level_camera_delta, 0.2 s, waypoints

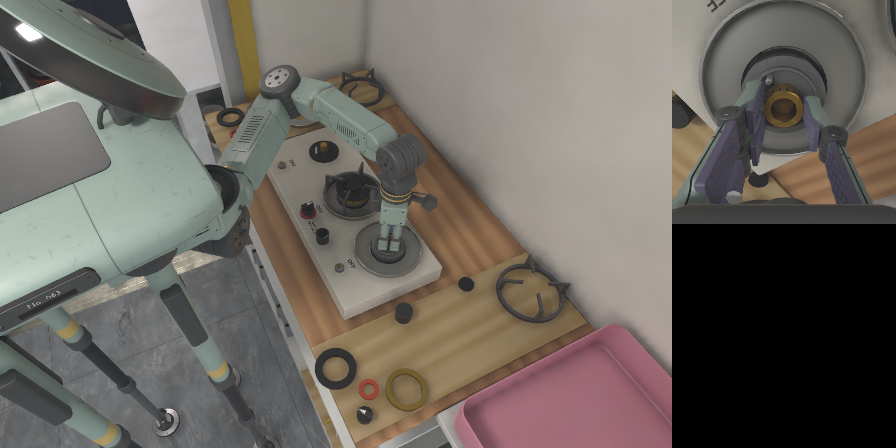R 113 847 623, 0 100 0, 12 0 99, 31. Base. Camera 1763, -1 79 61, 100 1 0

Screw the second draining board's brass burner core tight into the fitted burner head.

R500500500500547500493 B500500500
